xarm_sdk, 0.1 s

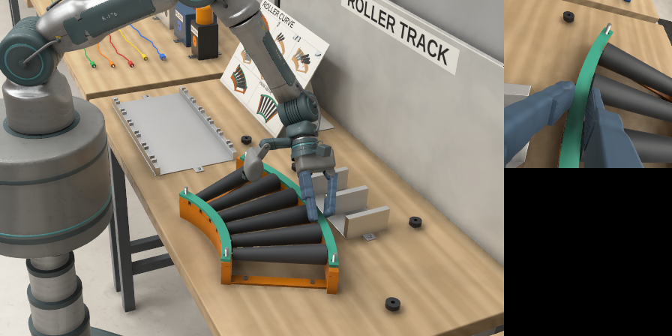R 400 -554 925, -33 -64 -70, -89 45 1, 19. Base. Camera -552 -1433 1838, 56 64 -52, 77 -64 3
arm.set_servo_cartesian([399.6, -553.8, 925.2, 179.3, -45.9, -116.2])
arm.set_gripper_position(175)
base.move(0.0, 0.0, 0.0)

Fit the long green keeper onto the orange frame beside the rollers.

arm.set_servo_cartesian([398.1, -553.5, 923.6, 179.2, -45.8, -116.1])
arm.set_gripper_position(270)
